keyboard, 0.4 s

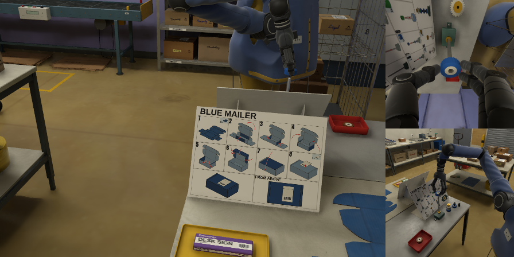R 421 486 1485, 31 95 1, 13 -5 99, 41, tips 0 -32 176, 15 32 177, -15 32 177. Base. Camera 1529, 1 47 88, 100 -2 0

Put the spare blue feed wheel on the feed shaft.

> f19 x15
